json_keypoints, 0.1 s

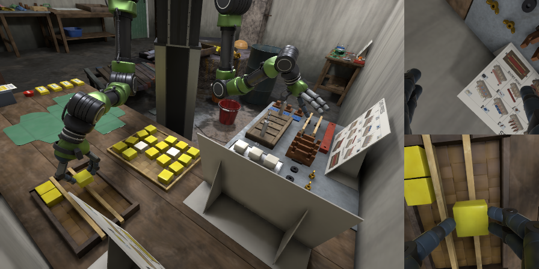R 588 -284 92, -2 0 -100, -75 66 2, 41, tips 0 -30 145, 12 28 146, -12 28 147. L 416 548 287, 61 56 -56, -77 25 -59, 126, tips 0 75 145, 12 -74 147, -12 -74 147. Base. Camera 1061 21 622, -80 12 -58, 7 99 11
{"right": {"points": [590.4, -284.4, 212.4, 611.2, -304.1, 91.9, 565.6, -263.8, 92.8], "thumb": [0.0, -29.5, 145.0], "index": [11.5, 28.5, 146.4], "middle": [-11.5, 28.5, 146.5]}, "left": {"points": [342.7, 480.4, 354.4, 359.6, 565.9, 244.1, 472.1, 529.3, 329.8], "thumb": [0.0, 75.2, 145.4], "index": [11.5, -74.0, 146.5], "middle": [-11.5, -74.0, 146.5]}, "base": [0.0, 0.0, 0.000]}

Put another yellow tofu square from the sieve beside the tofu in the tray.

{"right": {"points": [645.3, -322.1, 209.5, 662.4, -337.0, 89.5, 627.4, -306.6, 89.6], "thumb": [0.0, -23.4, 143.7], "index": [11.5, 22.8, 145.4], "middle": [-11.5, 22.7, 145.5]}, "left": {"points": [342.8, 480.2, 354.4, 359.6, 565.7, 244.2, 472.2, 529.1, 329.9], "index": [11.5, -74.1, 146.5], "middle": [-11.5, -74.1, 146.5]}, "base": [-0.1, -0.1, 0.000]}
